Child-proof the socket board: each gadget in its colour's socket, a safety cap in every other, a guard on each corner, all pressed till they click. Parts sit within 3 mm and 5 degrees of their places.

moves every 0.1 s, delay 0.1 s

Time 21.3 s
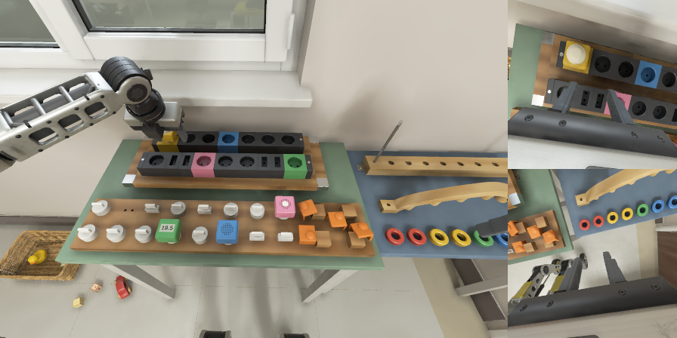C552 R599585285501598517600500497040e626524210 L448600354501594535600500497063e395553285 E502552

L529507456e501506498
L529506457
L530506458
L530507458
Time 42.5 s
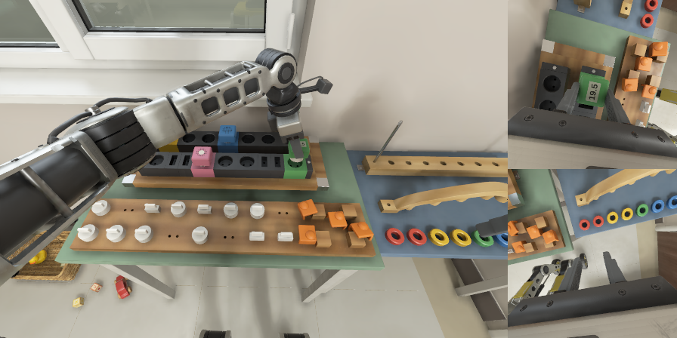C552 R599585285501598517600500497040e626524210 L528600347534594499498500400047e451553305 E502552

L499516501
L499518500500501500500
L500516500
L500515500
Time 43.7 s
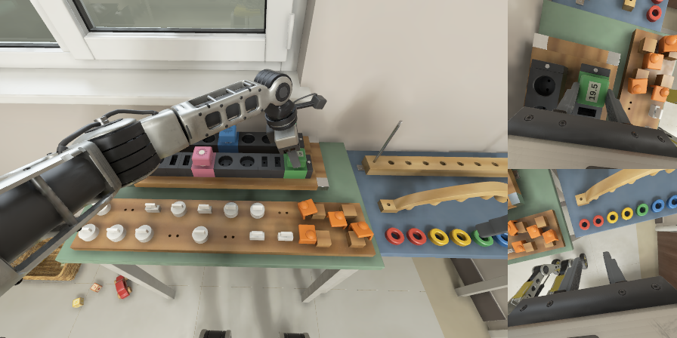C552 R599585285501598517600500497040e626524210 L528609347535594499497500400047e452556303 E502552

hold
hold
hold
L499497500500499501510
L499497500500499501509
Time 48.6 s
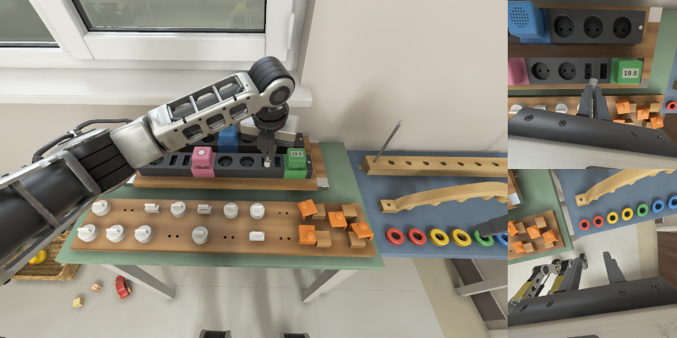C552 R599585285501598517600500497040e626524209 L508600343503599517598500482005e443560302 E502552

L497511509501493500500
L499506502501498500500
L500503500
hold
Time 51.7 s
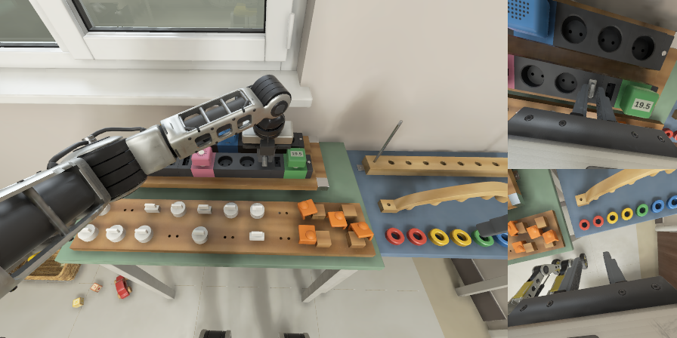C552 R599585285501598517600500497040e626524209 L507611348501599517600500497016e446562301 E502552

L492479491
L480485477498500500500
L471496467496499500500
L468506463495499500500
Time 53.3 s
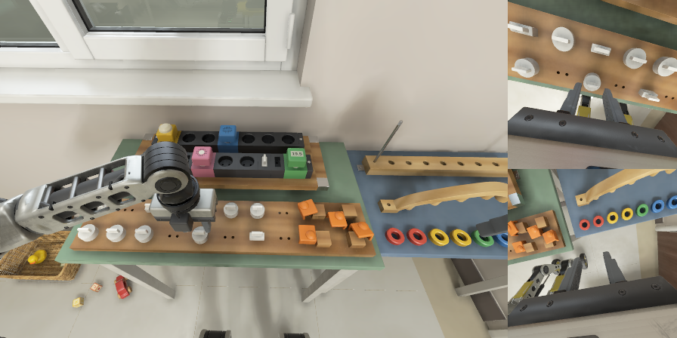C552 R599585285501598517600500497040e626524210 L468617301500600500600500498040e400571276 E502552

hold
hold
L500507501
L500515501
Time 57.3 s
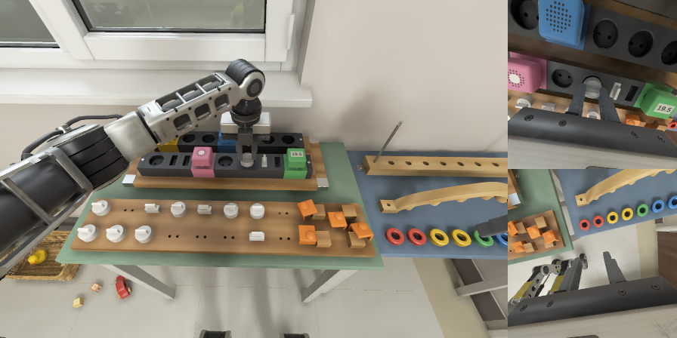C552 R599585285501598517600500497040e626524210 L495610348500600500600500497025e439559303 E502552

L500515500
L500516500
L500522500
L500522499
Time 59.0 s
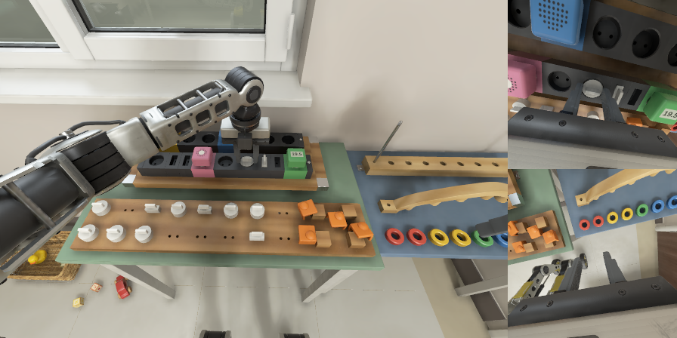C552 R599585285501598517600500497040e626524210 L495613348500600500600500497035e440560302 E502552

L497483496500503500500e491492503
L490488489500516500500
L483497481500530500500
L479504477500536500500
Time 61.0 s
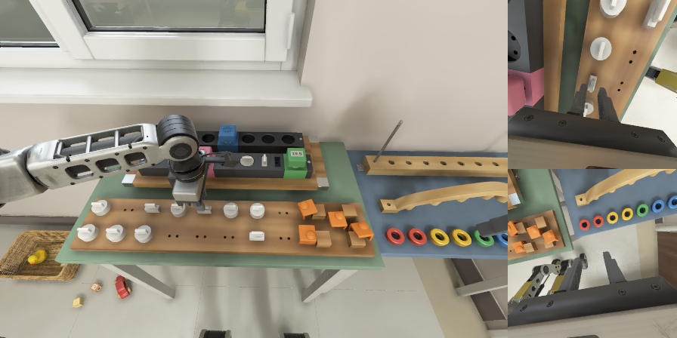C552 R599585285501598517600500497040e626524209 L468618317500600500497500400022e402558288 E502552

L500514501
L500515500
L500510500
L500506500
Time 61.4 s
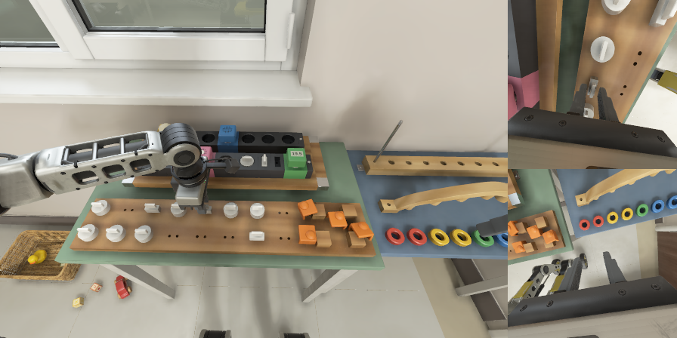C552 R599585285501598517600500497040e626524209 L468623318500600500497500400022e402560288 E502552

L500502500500500500478
hold
L500500500
hold
L500498500
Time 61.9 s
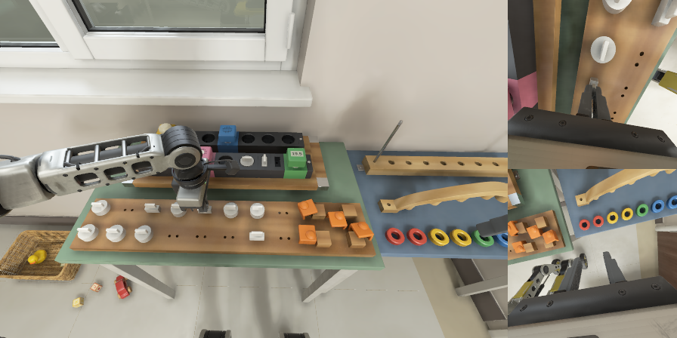C552 R599585285501598517600500497040e626524209 L468624318500600500497500400005e403560288 E502552

L500487500
L498475503500498500500
L492472511500486500500
L486474518499473500500
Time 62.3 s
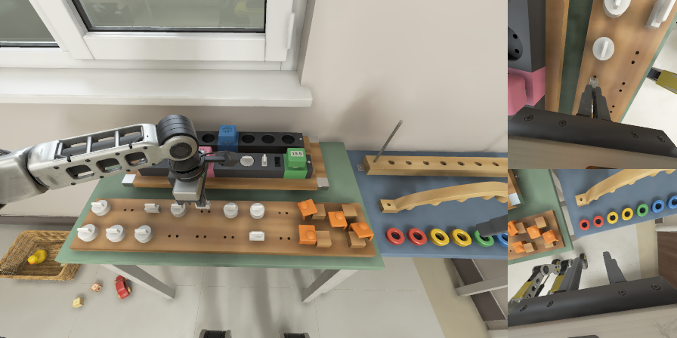C552 R599585285501598517600500497040e626524210 L467616319500600500502500400005e402558288 E502552

L482478524499464500500
L479481528500460500500
L478483529500458501500
L478483529500458501500e499491503
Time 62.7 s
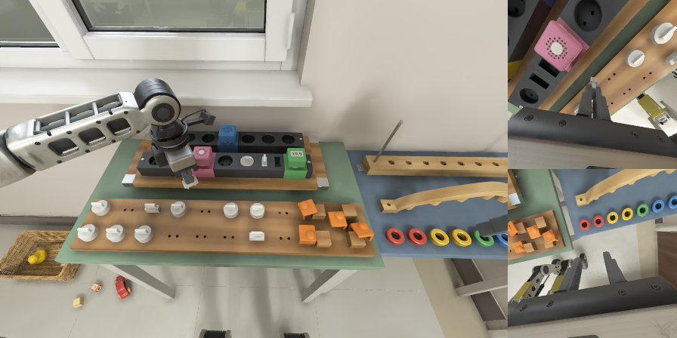C552 R599585285501598517600500497040e626524209 L459607330500600499555499416005e400555288 E502552

L479483529501459500500e499490504
L479483529501459500500
L480487526500459500500
L483494523500462500500
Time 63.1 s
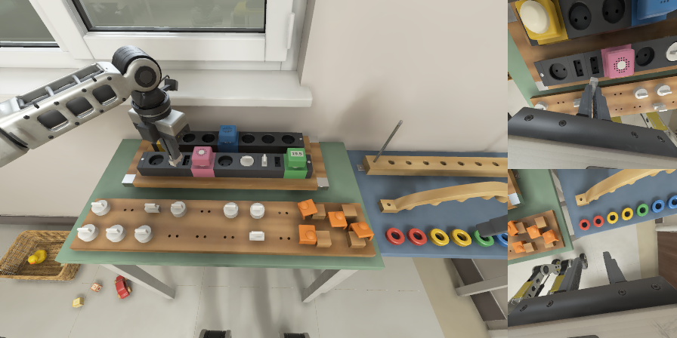C552 R599585285501598517600500497040e626524210 L449599343500600500594500466005e400551290 E502552

L488507517500475501500
L492516510501489501500
L496515505501496500500
L499508501
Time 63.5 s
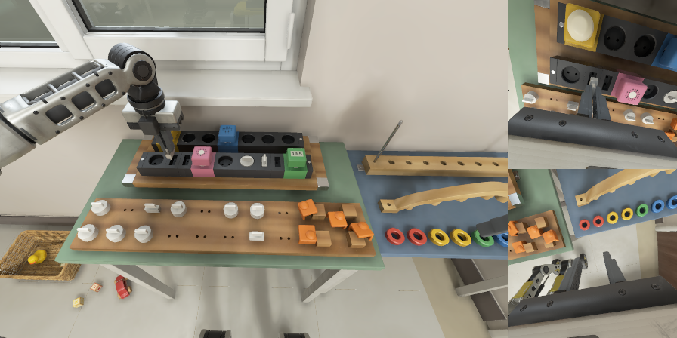C552 R599585285501598517600500497040e626524209 L444603349500600500600500497005e402552291 E502552

hold
L500501500
hold
hold
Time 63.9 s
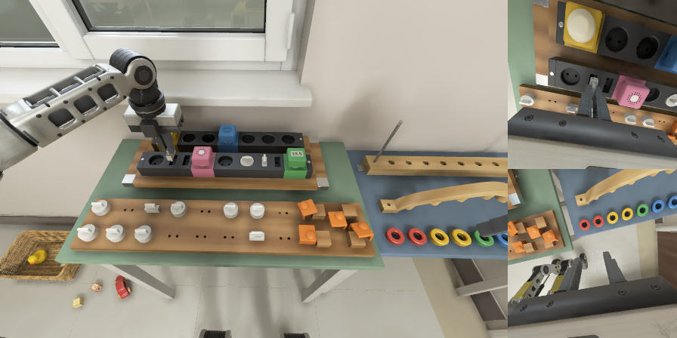C552 R599585285501598517600500497040e626524209 L444604349500600500600500498005e402553291 E502552

hold
L500505500
L500511500
L500515500
L500516500
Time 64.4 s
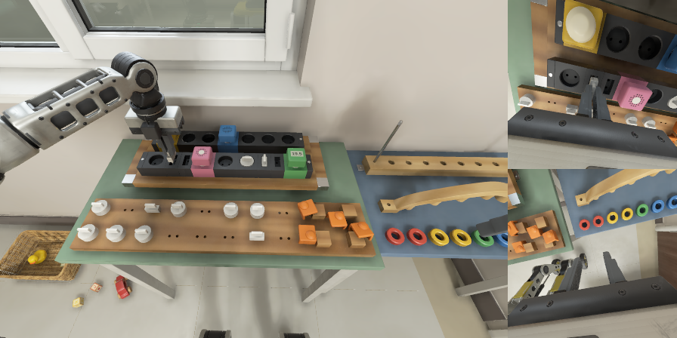C552 R599585285501598517600500497040e626524210 L444607349500600500600500498005e402554291 E502552

L500515500
L500515500
L500516500
L500518500
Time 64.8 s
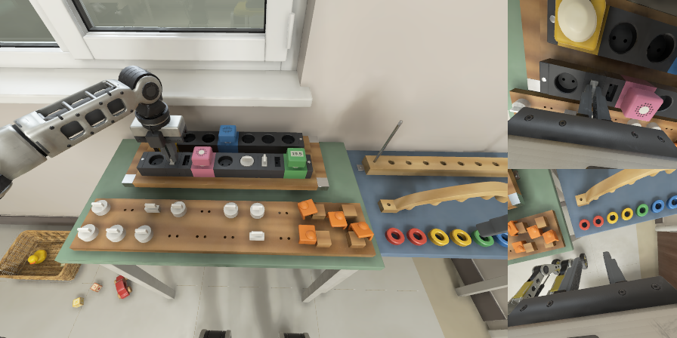C552 R599585286501598517600500497040e626524210 L444613349500600500600500498005e403556290 E502552

L500519500
L500518500
L500508500
L500499500
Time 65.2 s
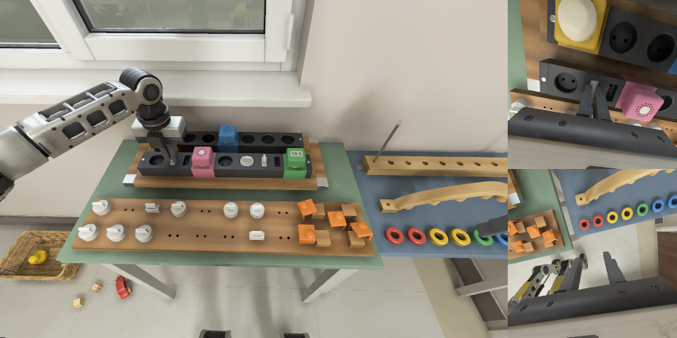C551 R599585286501598518600500497040e626524210 L444613350500600500600500498005e403557291 E502552

L500497500
hold
hold
hold
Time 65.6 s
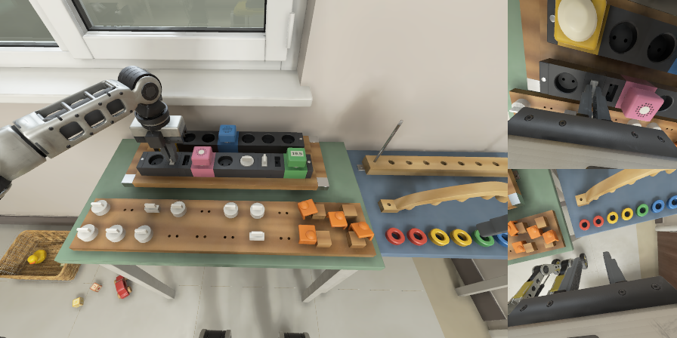C552 R599585285501598517600500497040e626524209 L444612349500600500600500498005e403556290 E502552

L500497501500500500511
hold
L500497500
hold
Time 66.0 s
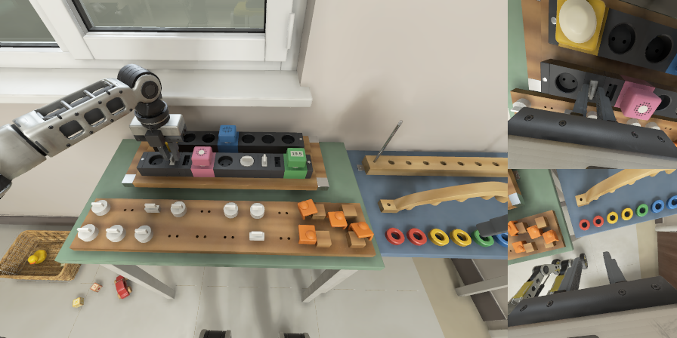C552 R599585285501598517600500497040e626524210 L444612349500600500600500498016e403556290 E502552

L499499499
L499490498
L497480495e493491499
L490483482e481490489
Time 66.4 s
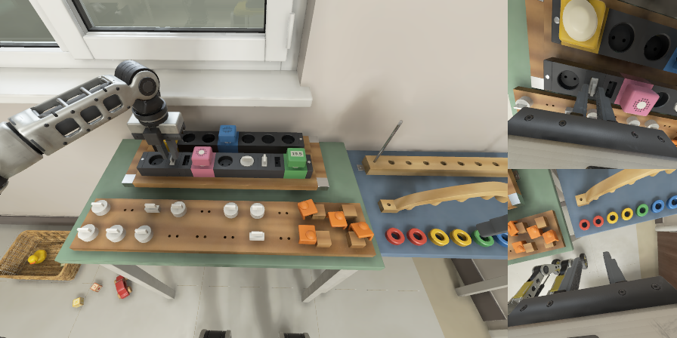C552 R599585285501598517600500497040e626524209 L444608349500600500600500498016e402555290 E502552

L482492468
L477499461
L476502460500500500524
L477504459
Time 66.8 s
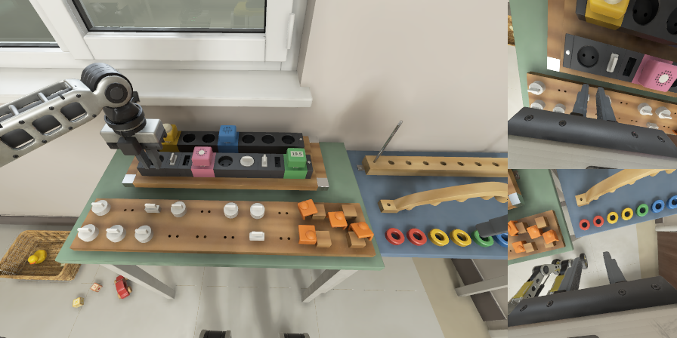C552 R599585285501598517600500497040e626524210 L436605335500600501600500498017e391552281 E502552

L477505459
L476504459499499500500
L476505459
L477508460
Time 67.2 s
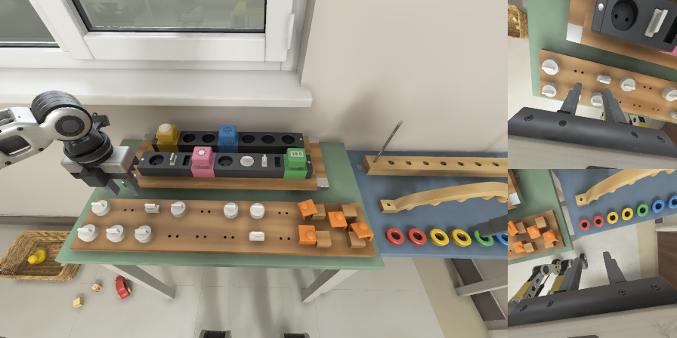C552 R599585285501598517600500497040e626524210 L425607316500600501600500499040e378547265 E502552

L479511463
L485519474
L492525486
L497518495
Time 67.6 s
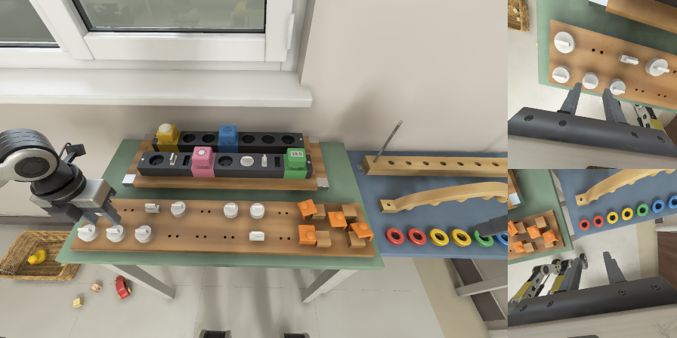C552 R599585286501598517600500497040e626524210 L417614303500600500600500499040e372539251 E502552

L499509498
hold
hold
hold
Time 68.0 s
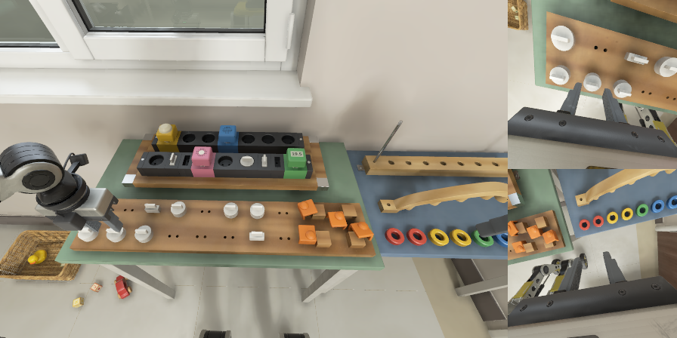C552 R599585285501598517600500497040e626524210 L417618302500600500600500499040e372540250 E502552

L500508501
L500515501
L500515500
L499511499
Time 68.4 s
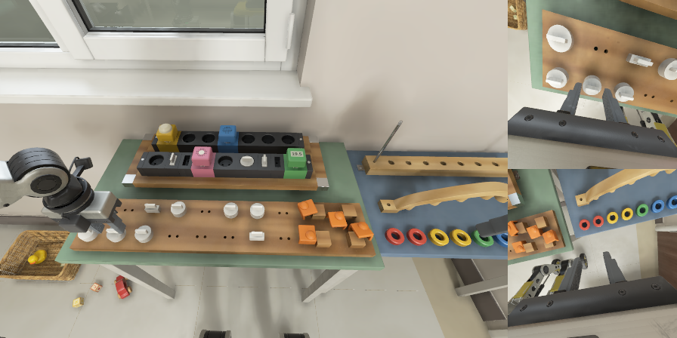C552 R599585285501598517600500497040e626524209 L417622302500600500600500499040e372541251 E502552

L500506499
hold
L500500501
L500500501500500500460
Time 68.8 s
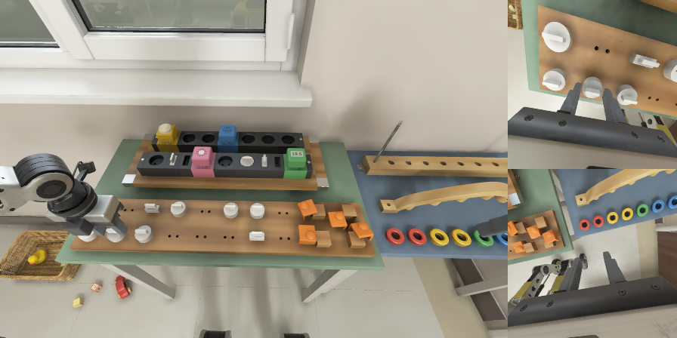C552 R599585285501598517600500497040e626524209 L416624302500600500600500499040e373542251 E502552

hold
hold
hold
L500498500
L500486500
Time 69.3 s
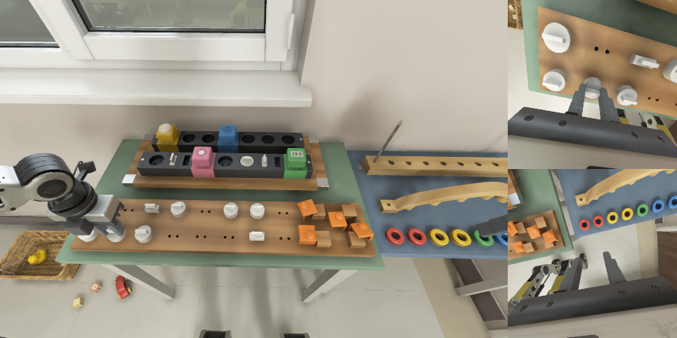C552 R599585285501598517600500497040e626524210 L417624302500600500600500499025e373543251 E502552

L501474504
L506469516
L510470531
L513477542e513516532
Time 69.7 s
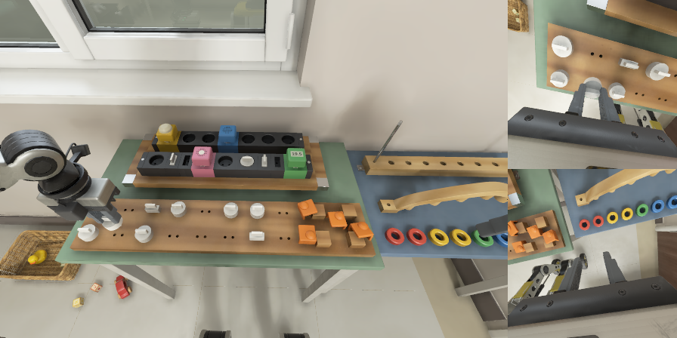C552 R599585285501598517600500497040e626524210 L418613307500600500600500499025e373541252 E502552

L515484548e518517539
L516487549500501500500e522515541
L516488549
L516488549
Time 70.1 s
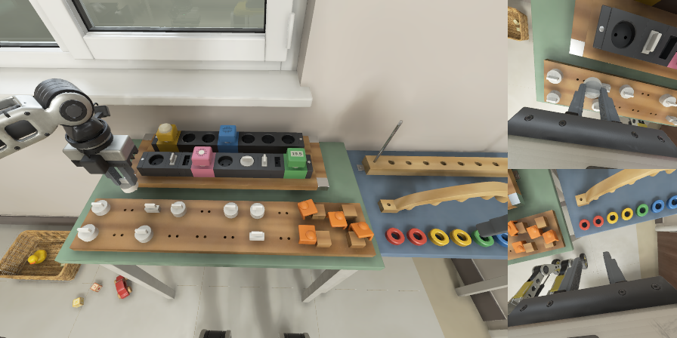C552 R599585285501598517600500497040e626524209 L425605328500600499600500498025e380548268 E502552

L516489548
L513496540
L510504530
L505507516
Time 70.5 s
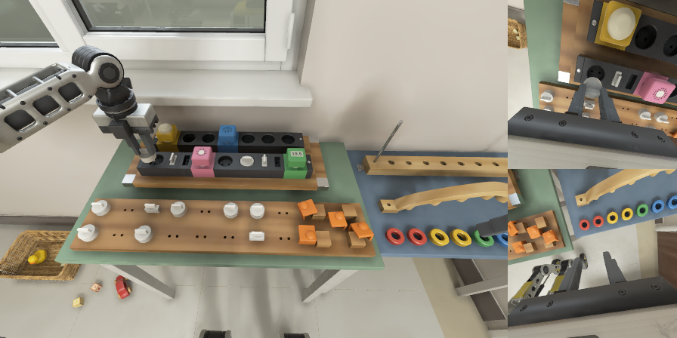C552 R599585285501598517600500497040e626524209 L431602347500600499600500498025e393551284 E502552

L501505505
L499503500
hold
L500501500
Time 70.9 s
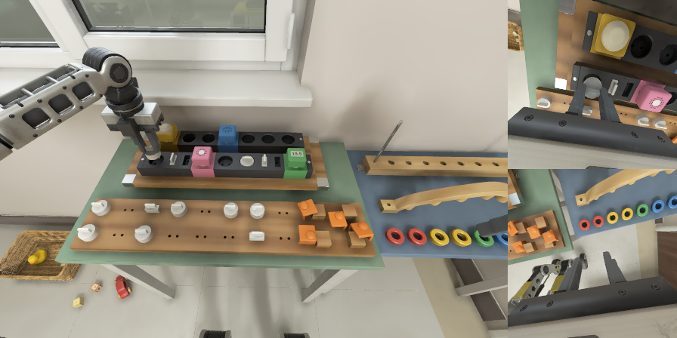C552 R599585285501598517600500497040e626524210 L432604350500600500600500498025e397552287 E502552

hold
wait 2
L500506499
L500513499
L500515500
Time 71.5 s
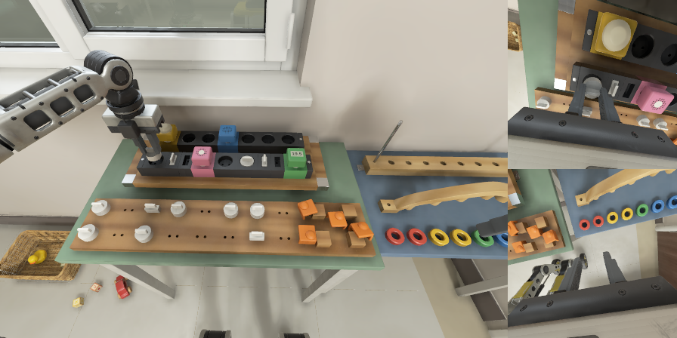C552 R599585285501598517600500497040e626524210 L432606349500600500600500498025e396552287 E502552

L500515500
L500516500
L500515500
L500515500501501500500
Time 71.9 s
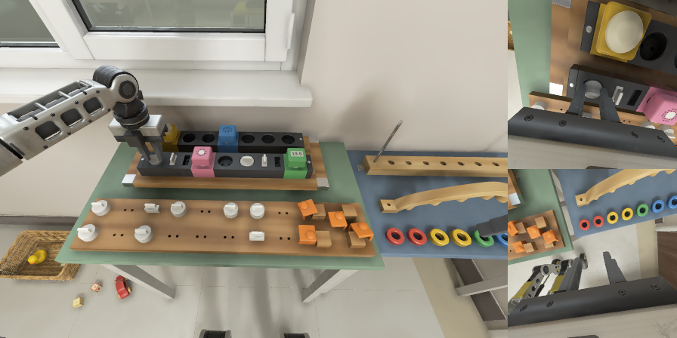C552 R599585285501598517600500497040e626524210 L432612350500600500600500498025e397555287 E502552

L500520499
L500521499
L500517499
L500508499
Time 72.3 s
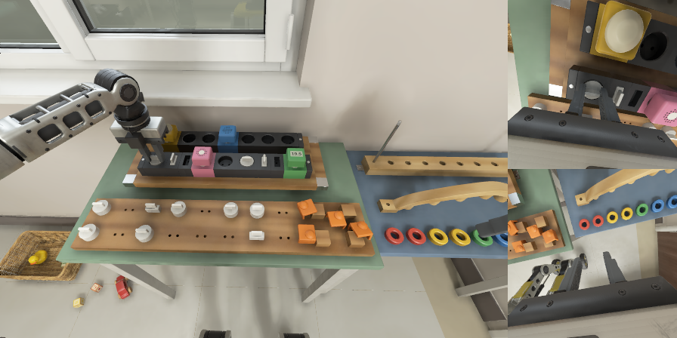C551 R599585286501598518600500497040e626524210 L432613351500600501600500497025e397556287 E502552

L500499499
L500497499
hold
L500496500
hold
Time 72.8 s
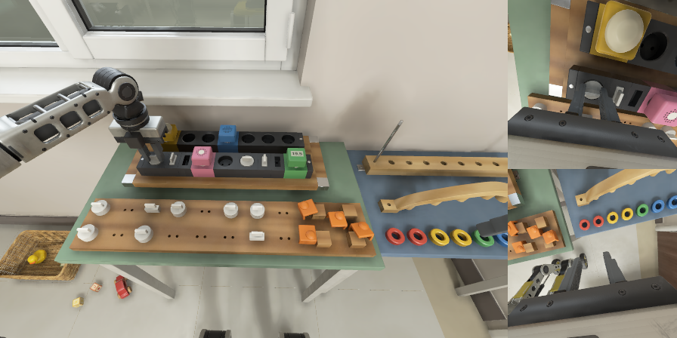C552 R599585285501598517600500497040e626524209 L432613349500600501600500497025e397555286 E502552

L500496500499500500510
hold
hold
L500501499
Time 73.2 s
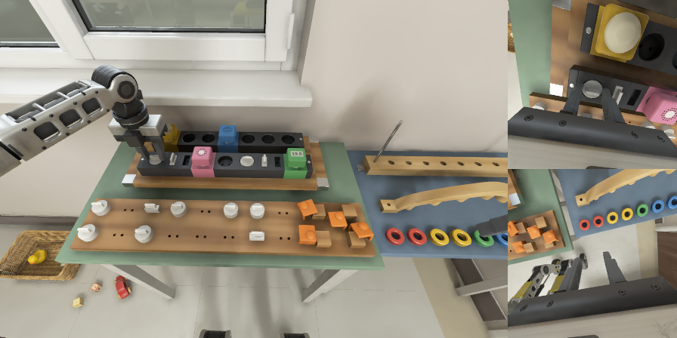C552 R599585285501598517600500497040e626524210 L432612350500600501600500497035e397555286 E502552

L500500499
L500490498
L497481496e492490497
L485486487504500500500e478490483
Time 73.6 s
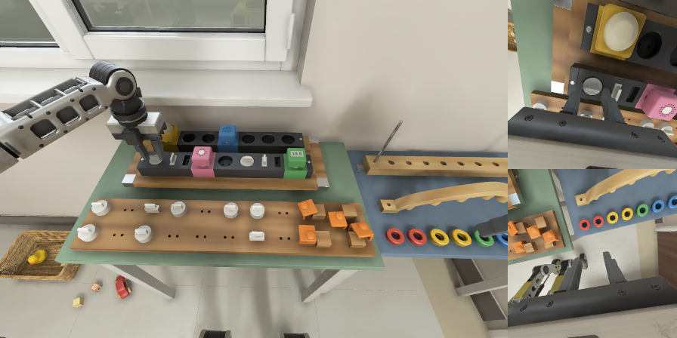C552 R599585285501598517600500497040e626524209 L432609349500600500600500497035e397554286 E502552

L474496477508500500500e466491466
L469504471510499500500e464492456
L469507471510499499505e467488454
L469510470509500499500
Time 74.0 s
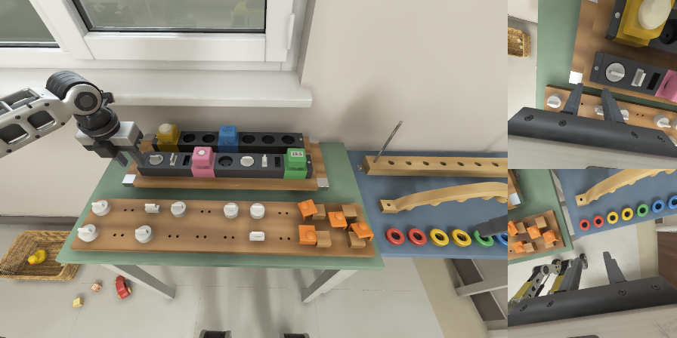C552 R599585285501598517600500497040e626524210 L421608339500599513600500498036e384550273 E502552

L469510470509500500500
L468509470510500500500
L469510471510500500500
L475512476508500500500
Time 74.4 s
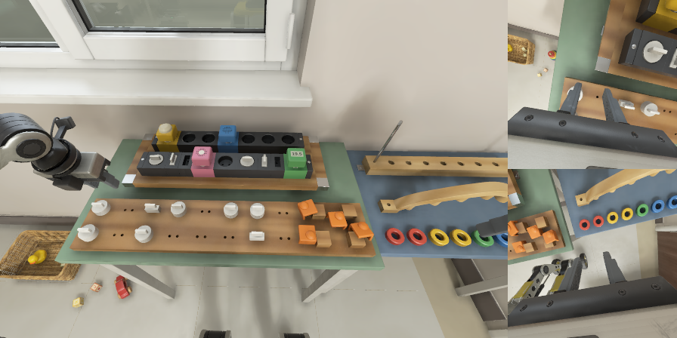C552 R599585285501598517600500497040e626524210 L407612326500596528600500498040e373540253 E502552

L482512483505500499500
L490509491503500499500
L496506497
L500503500
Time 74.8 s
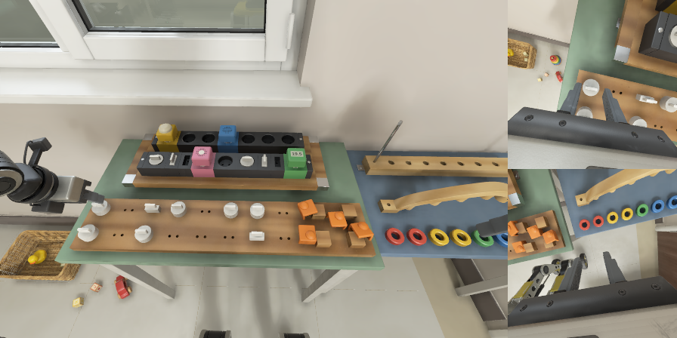C552 R599585285501598517600500497040e626524210 L400616319501594535600500498040e370531243 E502552

hold
hold
hold
L500508500
L500516500
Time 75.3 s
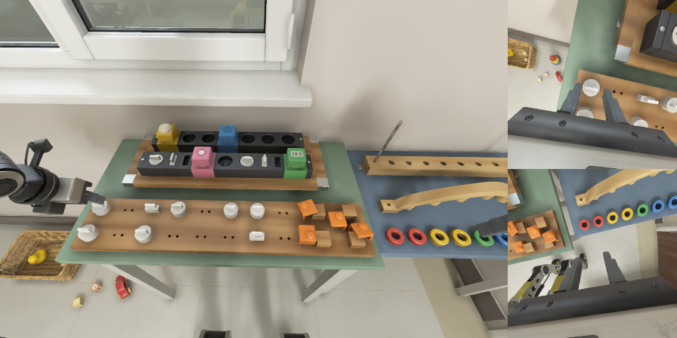C552 R599585285501598517600500497040e626524209 L400617319501594534600500498040e370532243 E502552

L500515500
L500510500
L500506500500500501500
hold
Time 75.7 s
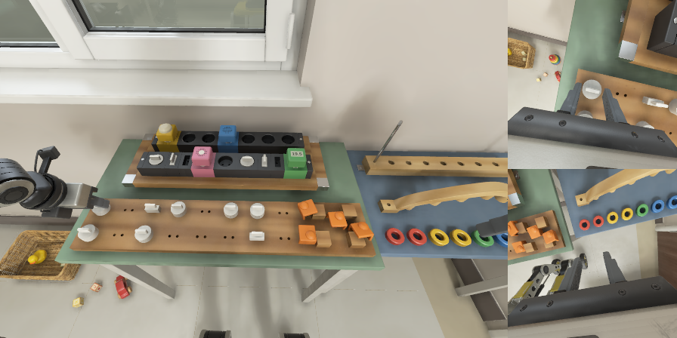C552 R599585285501598517600500497040e626524209 L400623319501594534600500498040e370535245 E502552

hold
hold
L500500500500500500460
hold
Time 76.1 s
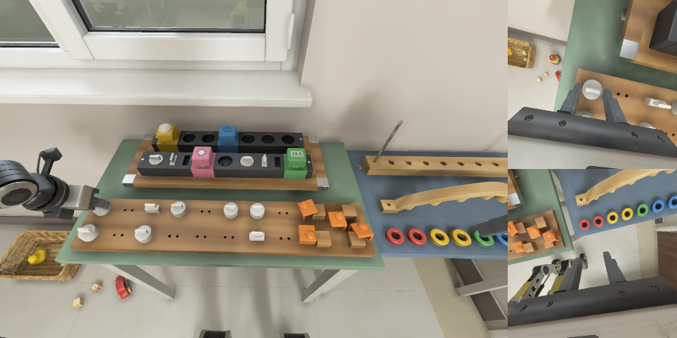C552 R599585285501598517600500497040e626524209 L400623319500594534600500498039e370535245 E502552

hold
hold
L500493500
L500480501
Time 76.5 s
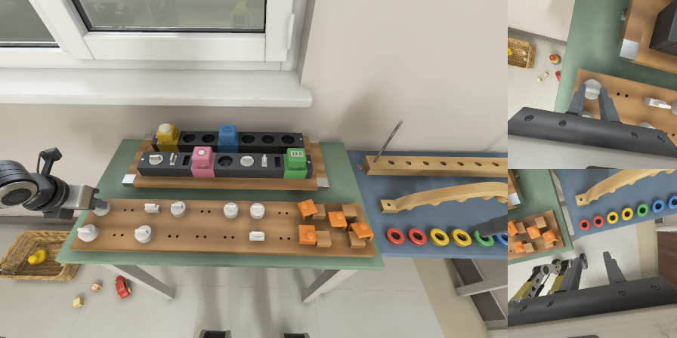C552 R599585285501598517600500497040e626524209 L400623319500594534600500498025e370535245 E502552

L505468506
L513461513
L522464523
L530475531
